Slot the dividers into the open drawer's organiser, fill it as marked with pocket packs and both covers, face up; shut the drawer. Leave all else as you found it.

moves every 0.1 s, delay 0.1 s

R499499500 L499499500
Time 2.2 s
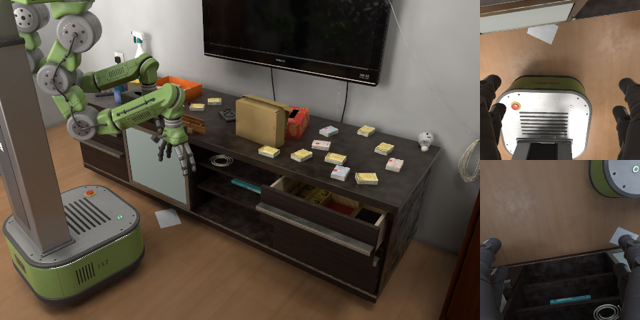C528 R444684581500600500429500570126t518426647i518574647m482574647r482426647e370642574 L410677651500600500571500430126t518574647i518426647m482426647r482574647e334629646

L498492503501500499500
L495482507502500498500
L492470512504500496500
L490460517505500495500
L488456521506500494500
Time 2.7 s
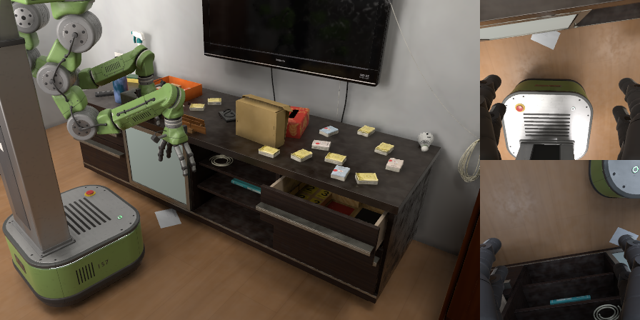C528 R444684581500600500429500570126t518426647i518574647m482574647r482426647e370642574 L407665656506600505571500430126t518574647i518426647m482426647r482574647e330625646

L487455524506500494500
L486455527507500494500
L485457529508499494500
L484459530508498494500e489491502
L483461532508498493500e492497502
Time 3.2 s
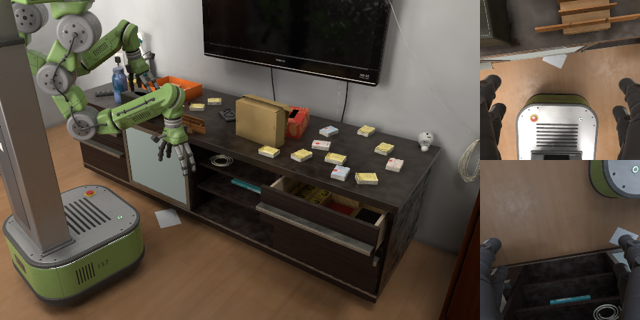C528 R444684581500600500429500570126t518426647i518574647m482574647r482426647e370642574 L400641671518597518572499430126t518574647i518426647m482426647r482574647e323618647

Re500500500 L482463534508498493500e495501503
L481464536509497493500e495499503
Re500499500 L481466537509497493500e495498503
L481467537509497494500
L481468537509497494500
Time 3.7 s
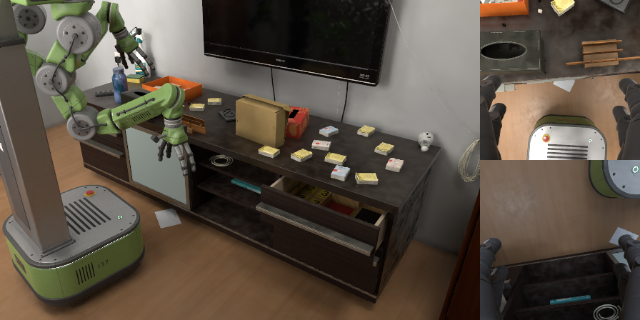C528 R444684581500600500429500570126t518426647i518574647m482574647r482426647e370642574 L391622691530590533575499433126t518574647i518426647m482426647r482574647e320618649

L481468538509497493500
L480469538509498493500
L480468537509498493500
L481468537509497494500
L499500500500500500500
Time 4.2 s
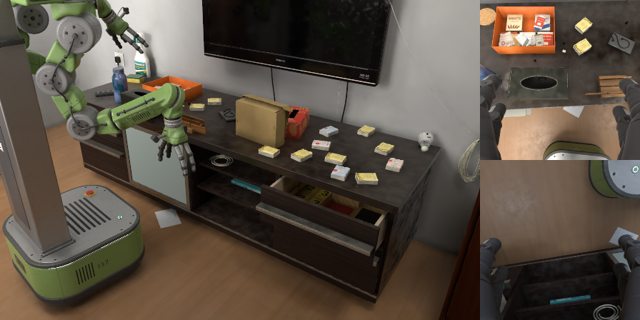C528 R444684581500600500429500570126t518426647i518574647m482574647r482426647e370642574 L381604712539579547577500437126t518574647i518426647m482426647r482574647e321617653

L507514483
L504507490
hold
hold
R500500500 L499502500
R506500499 L499512500498500502500
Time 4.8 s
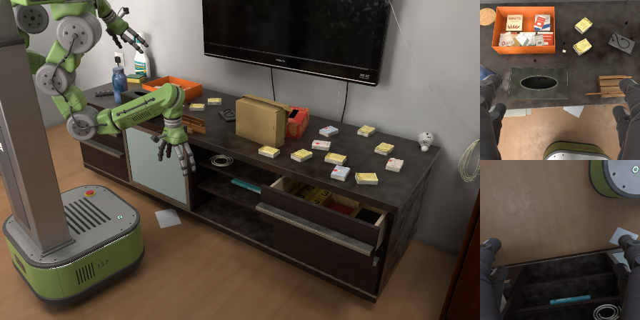C528 R444684581500600500429500570126t518426647i518574647m482574647r482426647e370642574 L383608708538581544577499436126t518574647i518426647m482426647r482574647e320617652

R512499498 L499523501496500504500
R518499498 L497529508494500506500
R521499497 L493526515494499505500e502505507
R522499497e512500501 L489502521501498499500e502508508
R521500497e521500502 L486476525509498493500e501504505
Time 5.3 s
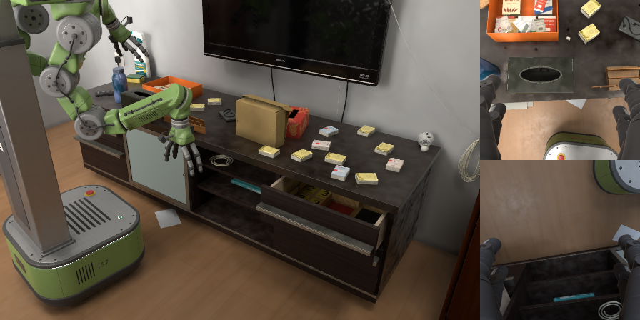C528 R452684580500600500429500570126t518426647i518574647m482574647r482426647e380642575 L381620712532587538577500437126t518574647i518426647m482426647r482574647e320621654

R517499498e513500501 L485460525512498491500e502501510
R512499498 L486456523511498491500
R508499499 L487457522510498492500
R505499499 L488460521510498494500
L491467517508499495500
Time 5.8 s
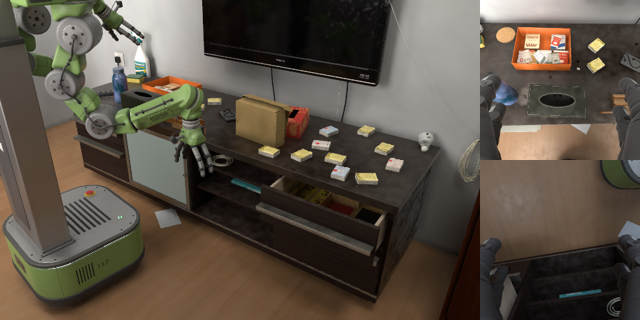C528 R460684579500600500429500570126t518426647i518574647m482574647r482426647e386641575 L374596727543571556580500439126t518574647i518426647m482426647r482574647e322618661

Re500499500 L493477511505499496500e505497514
L495487506503499498500e503499507
Le501499501
hold
hold
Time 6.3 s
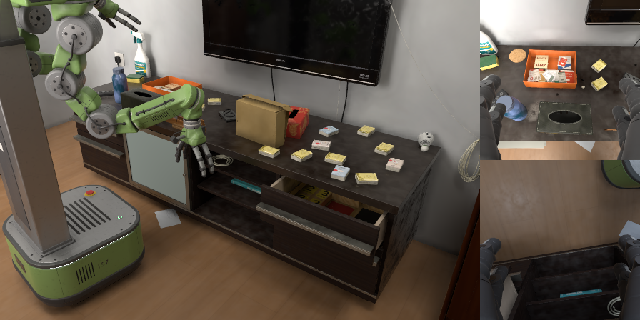C528 R460684579500600500429500570126t518426647i518574647m482574647r482426647e386641575 L372590731545566560580500440126t518574647i518426647m482426647r482574647e324617664

hold
hold
R499499500
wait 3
B501498498
B505493491
B511486481
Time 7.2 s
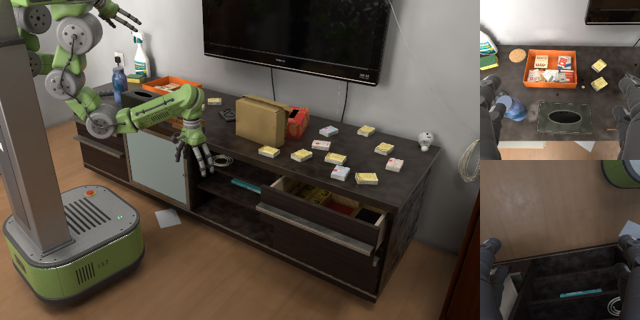C528 R461684577500600500430500571126t518426647i518574647m482574647r482426647e387641574 L374590730546566560579500439126t518574647i518426647m482426647r482574647e326617664

B516479470
L504500499 B521471460
B526465452
B530459445
B532454438
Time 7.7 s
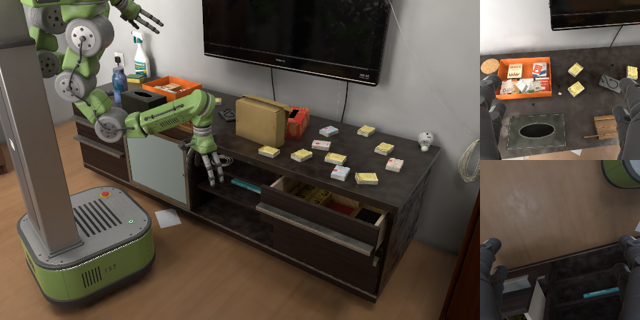C528 R475684557500600500440500580126t518426647i518574647m482574647r482426647e403641562 L410590720553566553571500429126t518574647i518426647m482426647r482574647e357617660

B535449432
B537446428
B538444425
R499500499 B538443423
B539443423
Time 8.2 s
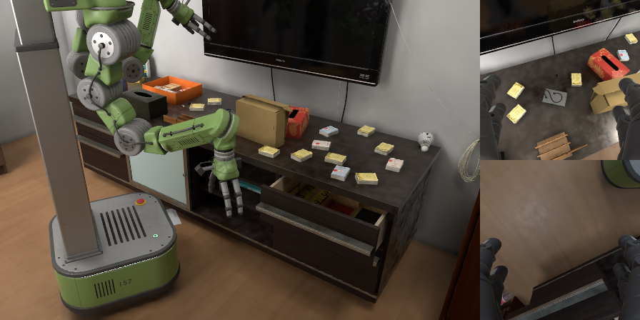C528 R493684512500600500463500593126t518426647i518574647m482574647r482426647e426641535 L474590686565566537549500413126t518574647i518426647m482426647r482574647e408617642

B538444425
B537446427
B535449432
B533453437
B529459444
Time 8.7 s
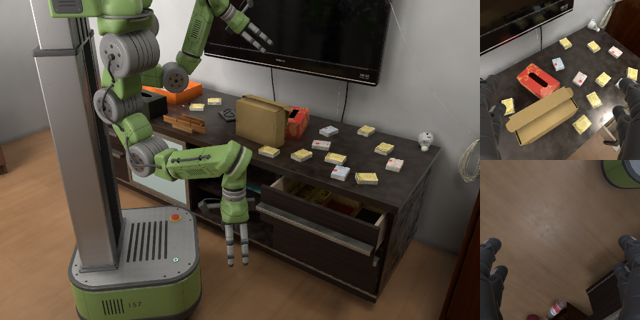C528 R499684461500600500490500599126t518426647i518574647m482574647r482426647e440641503 L528590634573566518524500403126t518574647i518426647m482426647r482574647e451617611

B525465451
B521471460
B517477469
B512485479
B506493489
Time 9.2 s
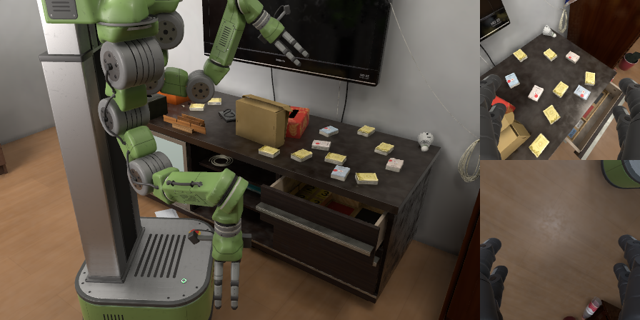C528 R496684433500600500505500600126t518426647i518574647m482574647r482426647e443641485 L551590599575566507509500400126t518574647i518426647m482426647r482574647e470617591

hold
hold
hold
hold
hold
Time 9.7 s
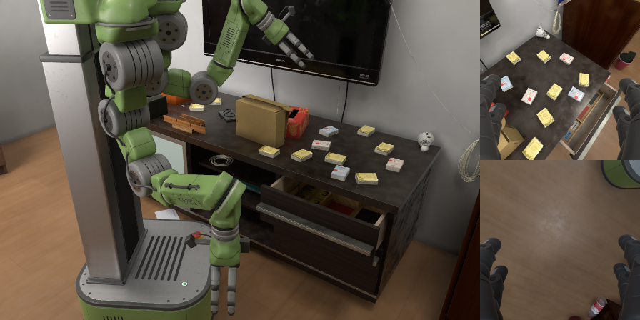C528 R495684431500600500507500600126t518426647i518574647m482574647r482426647e444641485 L552590597575566506507500400126t518574647i518426647m482426647r482574647e470617590

hold
hold
L500499499i500501500m500501500r500499500
L505500490500498502500t500494500i500506500m500506500r500494500
L510501478499496504500t500488500i500512500m500512500r500488500e511491488
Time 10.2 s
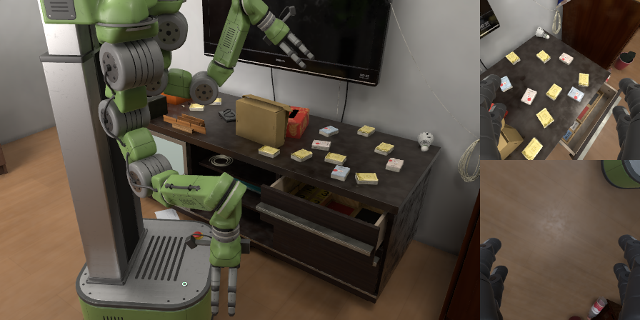C528 R495684431500600500507500600126t518426647i518574647m482574647r482426647e444641485 L553590596574566506508500400126t518574647i518427647m482427647r482573647e471616589

Re500500500 L516504466499493507500t500489500i500511500m500511500r500489500e517488481
Re500501500 L520509458499490509500t500491500i500511500m500511500r500489500e519485477
L521520455498489510500t500494500i500511500m500511500r500489500
L519532458497488511500t500495500i500511500m500511500r500489500
L515544468496487512500t500495500i500511500m500511500r500489500
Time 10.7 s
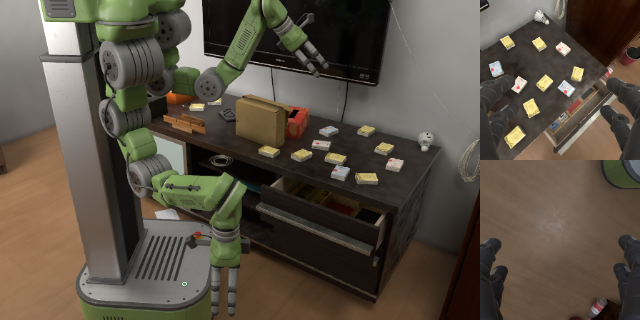C528 R495684431500600500507500600126t518426647i518574647m482574647r482426647e444641485 L563597576561578516524500403097t518558647i518445647m482445647r482555647e480609578

L511552478495488511500t500493500i500511500m500511500r500489500
L508557486495489509500t500492500i500511500m500511500r500489500
L505559490495490509500t500491500i500504500m500504500r500496500
L504559492495490509500t500491500i500505500m500505500r500495500
L504559493495490508500t500491500
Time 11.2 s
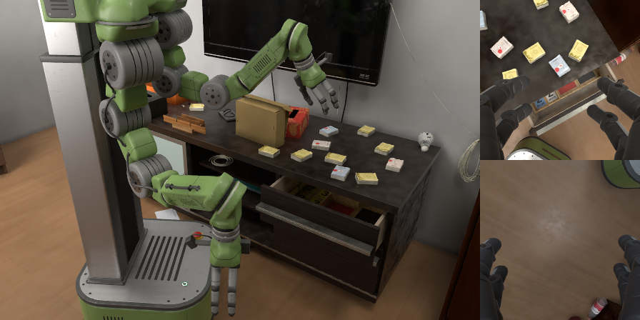C528 R495684431500600500507500600126t518426647i518574647m482574647r482426647e444641485 L567627566540590520545500411072t518546647i518459647m482459647r482541647e484618574

L504559493494490508500t500500499i500507499m500507499r500493499
L503559493494490508500t500486498i500525495m500525495r500475495
L504559493494490508500t500497500i500504500m500504500r500496500
L504559493493490507500i500493501m500493501r500507501
L504559493493490507500
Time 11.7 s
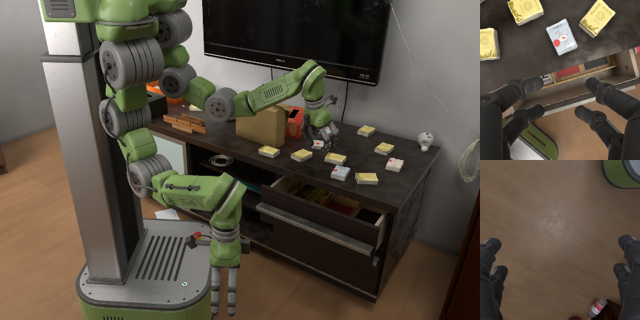C528 R495684431500600500507500600126t518426647i518574647m482574647r482426647e444641485 L569660561521596517562501421047t518535646i518472646m482472646r482528646e488628574

L504559493493490507500
L504559493492490506500
L504557493492490505500
L504552494492491505500
L504545495493492504500
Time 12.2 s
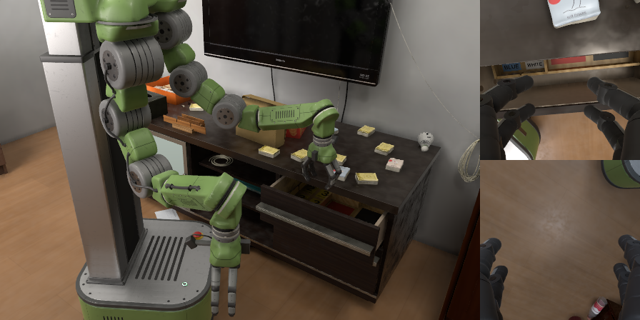C528 R495684431500600500507500600126t518426647i518574647m482574647r482426647e444641485 L571693557505600508576501435060t518538647i518462647m482462647r482538647e495631574

L503535496494494502500e510502501
L502525498496496501500
L501512500498498500500
hold
hold
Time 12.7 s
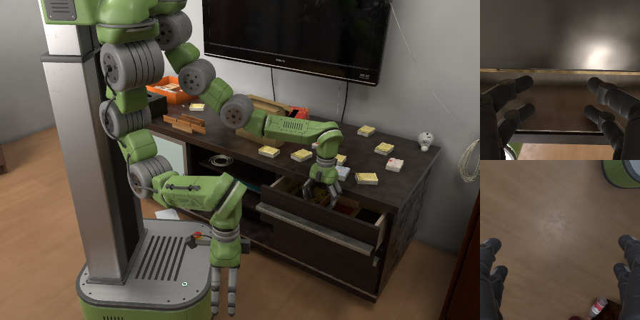C528 R495684431500600500507500600126t518426647i518574647m482574647r482426647e444642485 L572707555500600501581501441060t518538647i518462647m482462647r482538647e499631574

hold
L500499500
L499499499e502493500
L497499496
L494499494
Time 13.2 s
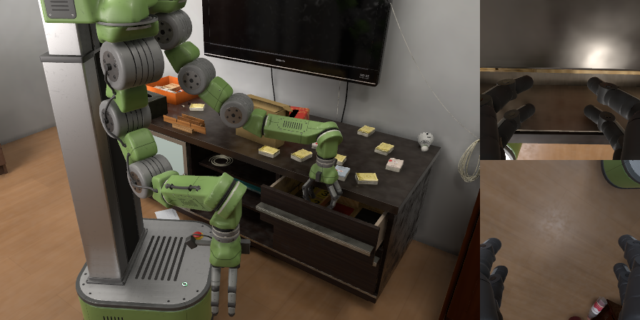C528 R495684431500600500506500600126t518426647i518574647m482574647r482426647e444641485 L572707554500600500581500441060t518538647i518462647m482462647r482538647e498629574

L492501492
L493500490
L491499488
L487499483499500501500
L482499476
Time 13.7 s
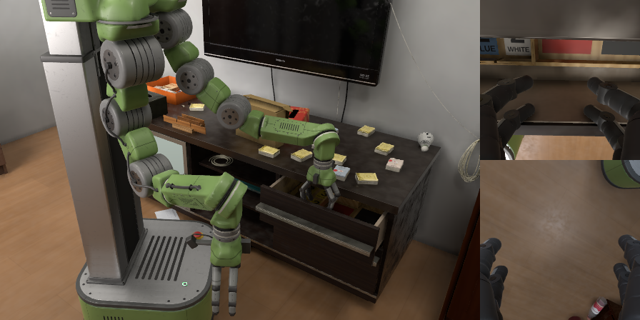C528 R496684432500600500506500600126t518426647i518574647m482574647r482426647e444641485 L569707550501600501581500442060t518538647i518462647m482462647r482538647e495631573

L479499472
L476499468
L475499466
L474499464
L473499463
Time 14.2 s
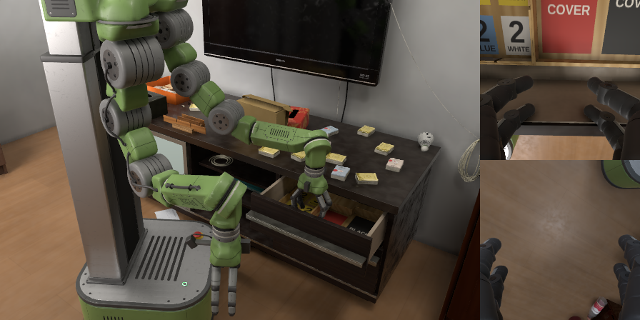C528 R495684431500600500507500600126t518426647i518574647m482574647r482426647e444641485 L558707536501600501581500442060t518538647i518462647m482462647r482538647e489634568

L472499462
L472499462
L473499463
L473499463
L473499464
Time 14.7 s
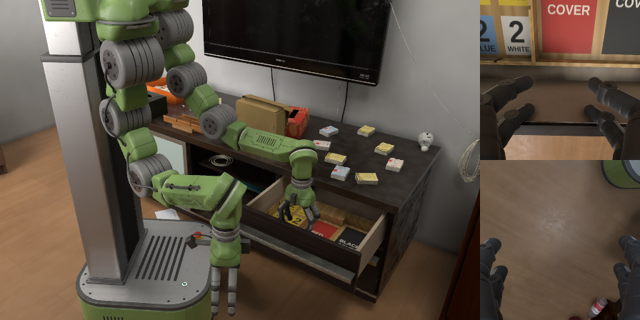C528 R495684431500600500507500600126t518426647i518574647m482574647r482426647e444641485 L545707517500600501581500442060t518538647i518462647m482462647r482538647e483636562

L474499465
L476499467
L478499470
L481499475
L483499479m500501500r500501500
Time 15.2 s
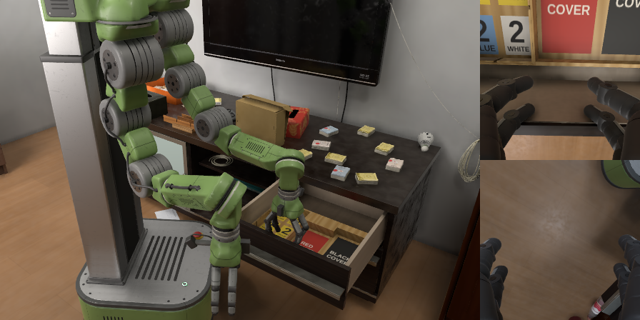C528 R495684431500600500507500600126t518426647i518574647m482574647r482426647e444641485 L536707505500600500581500442060t518538647i518462647m482462647r482538647e479635557

L485499481
L486499482
L488499484
L489499486
L492499490
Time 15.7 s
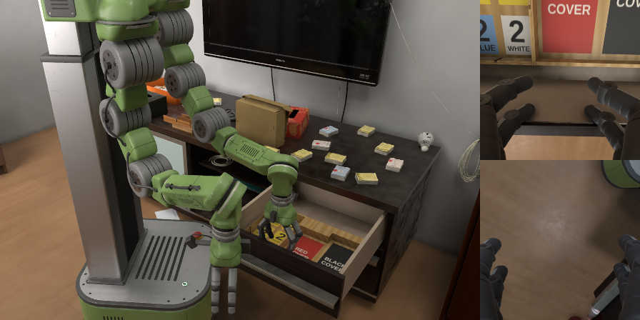C528 R495684431500600500507500600126t518426647i518574647m482574647r482426647e444641485 L531707498500600500581500442060t518538647i518462647m482462647r482538647e478635553

L494499493
hold
hold
L500496501
L503493506t500497500i500503500m500503500r500498500
L505485507t500491500i500508500m500508500r500491500
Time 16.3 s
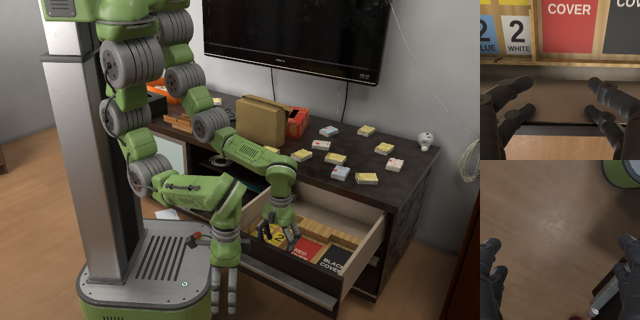C528 R495684431500600500507500600126t518426647i518574647m482574647r482426647e443641485 L531706498500600500581500441060t518538647i518462647m482463647r482539647e478635554

L504477507t500488500i500512500m500512500r500488500
L503466508t500488500i500512500m500512500r500488500
L501461510500499500500t500487500i500512500m500512500r500488500
L500465514500494500500t500487500i500512500m500512500r500488500
L498474519501488500500t500494500i500512500m500511500r500488500
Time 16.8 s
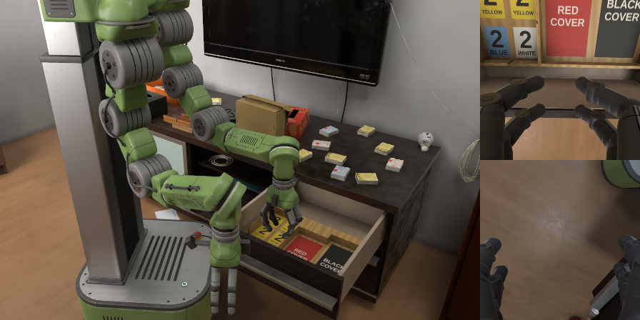C528 R495684431500600500507500600126t518426647i518574647m482574647r482426647e444641485 L533691502500600499582499443026t518520647i518478647m482478647r482523647e477634557

L496482523501478501500t500494500i500506500m500506500r500494500
L495487526500470501500i500505500m500504500r500495500
L494490529500467500500t500491497i500511496m500511496r500489496
L494491532501466500500t500499500i500502500m500502500r500497500
L494492534501465501500
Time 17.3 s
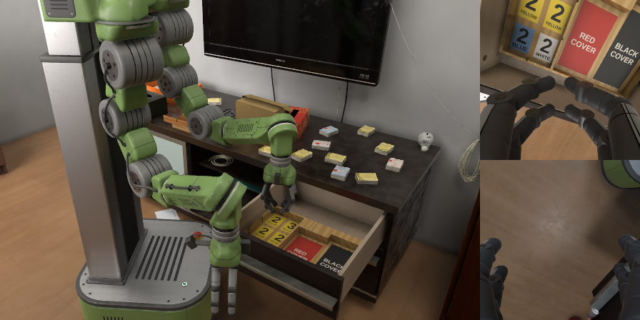C528 R495684431500600500507500600126t518426647i518574647m482574647r482426647e444641485 L530682517501600499600499493001t518509646i518492645m482492645r482509645e472637566

L493493536501465501500
L493493535501466501500
L493492535501466500500t500501500r500501500
L493493535500466500500
Re500501500 L493493535500466500500e486497516
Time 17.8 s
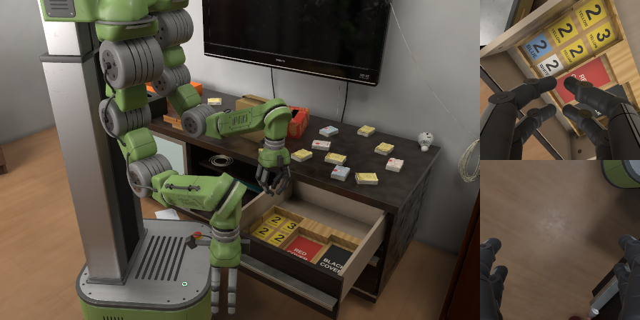C528 R495684431500600500507500600126t518426647i518574647m482574647r482426647e444641485 L527678534501600500587500549008t518512647i518488647m482489647r482511647e465640576

L494494531501469501500
L495495526501475501500
L497497515501486500500
hold
hold
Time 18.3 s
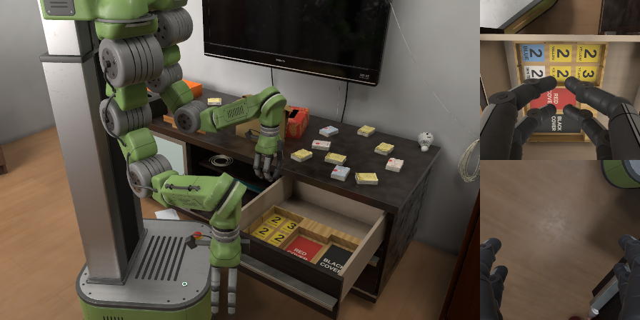C528 R495684431500600500507500600126t518426647i518574647m482574647r482426647e444641485 L525676547500600500559500581008t518512647i518488647m482488647r482512647e460639580

hold
L506497512
L513495525500501501500
L520492538500502501500
L525490546500502500500
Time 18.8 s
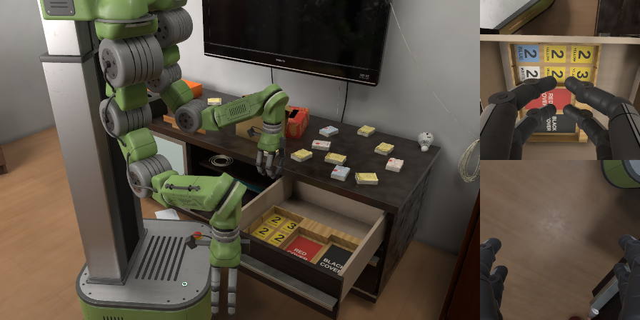C528 R495684431500600500507500600126t518426647i518574647m482574647r482426647e444641485 L529674554499600500559500580008t518512647i518488647m482488647r482512647e463637582

L528489552501503500500
L530489556501503500500
L531488557501503500500
L531487557501503500500
L529485557501503500500
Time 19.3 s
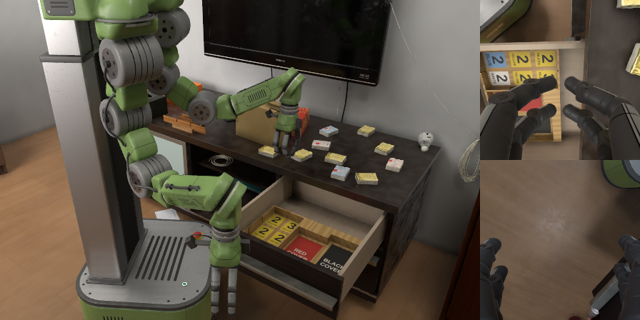C528 R495684431500600500507500600126t518426647i518574647m482574647r482426647e444641485 L545668583498600500563501577008t518512647i518488647m482488647r482512647e475630587

L527483557502503500500
L524478558
L521475558501502500500
L517471557501502499500
L514468556501502499500
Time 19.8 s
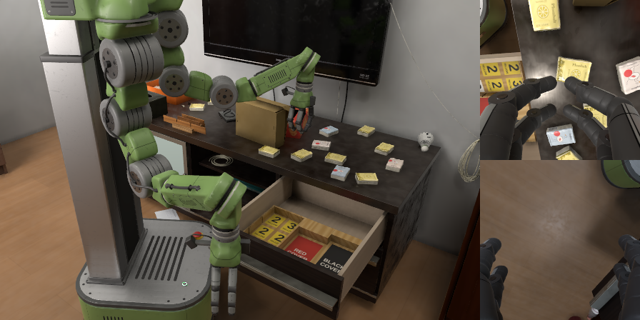C528 R495684431500600500507500600126t518426647i518574647m482574647r482426647e444641485 L559658614497600501567501574008t518512647i518488647m482488647r482512647e490617599

L510465555
L507462554501501500500
L502463554502501500500
L497466555
L487471556
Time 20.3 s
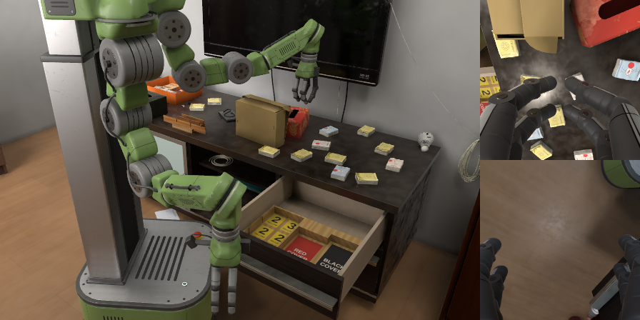C528 R495684431500600500507500600126t518426647i518574647m482574647r482426647e444641485 L563637647497600502569500573008t518512647i518488647m482488647r482512647e499599614

Re500501500 L477476555e491465524
L466483552500499500500
L458489548501497499500
L451498543501496500500
L448502539500496500500
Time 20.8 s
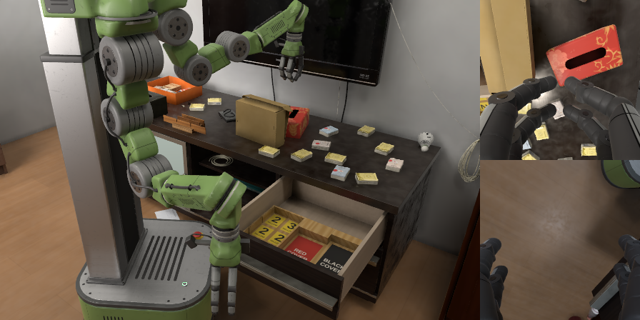C528 R495684431500600500507500600126t518426647i518574647m482574647r482426647e444641485 L544630675497600503566500575008t518512647i518488647m482488647r482512647e489590625

L446504536500497500500
L445505535501497500500
L443509530501496501500
L441512524500496501500
L439516516
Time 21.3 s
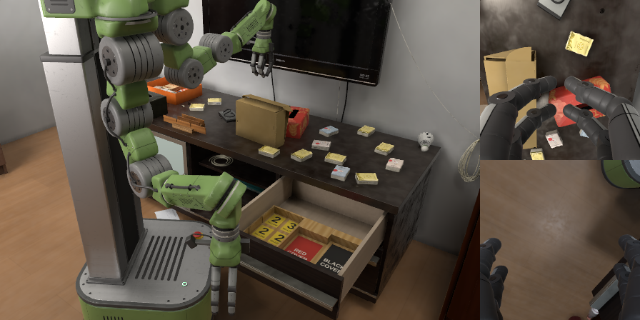C528 R495684431500600500507500600126t518426647i518574647m482574647r482426647e444641485 L517634691497600502561500579008t518512647i518488647m482488647r482512647e474594630

L439519509500499500500
L439523502500499500500
L440525496e472525484
Re500499500 L441527492499499500500e474529482
L442528489e476527481
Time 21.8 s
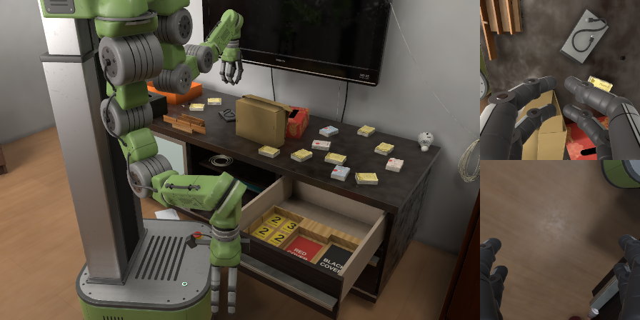C528 R495684431500600500507500600126t518426647i518574647m482574647r482426647e444642485 L484646694499600502560499580008t518512647i518488647m482488647r482512647e458606623

Re500499500 L441527489e478523480
L441528488
L442528488499499500500
L443529489
L447526490
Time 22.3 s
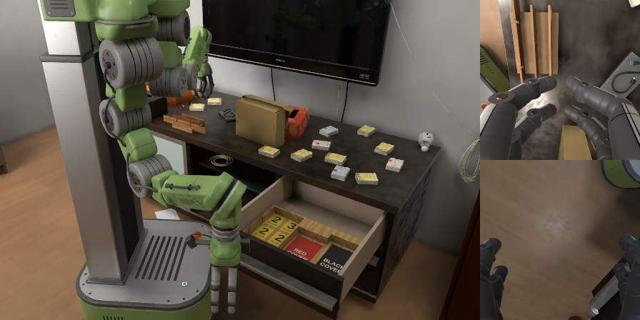C528 R495684431500600500507500600126t518426647i518574647m482574647r482426647e444641485 L453661688500600501558500581008t518512647i518488647m482488647r482512647e447617613

L453523491500500500500
L464517493500500500500
L474513495
L487506497
L496502499
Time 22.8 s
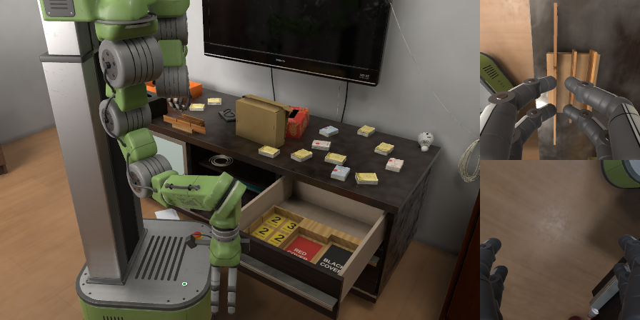C528 R495684431500600500507500600126t518426647i518574647m482574647r482426647e444641485 L432671685500600500558500581008t518512647i518488647m482488647r482512647e443620609

hold
hold
L506509495
L512519491
L512523491
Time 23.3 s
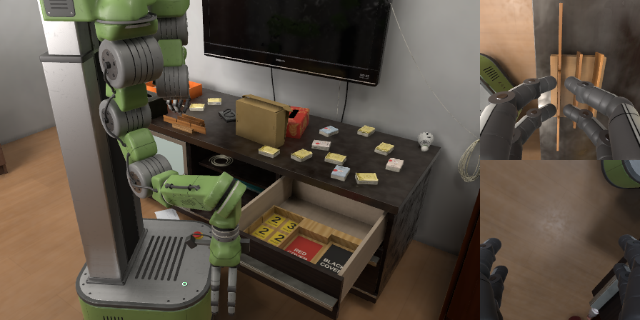C528 R495684431500600500507500600126t518426647i518574647m482574647r482426647e444641485 L435677682500600500558500581008t518512647i518488647m482488647r482512647e443623607

L508521494
L504519496
L502517498
L501510500
hold
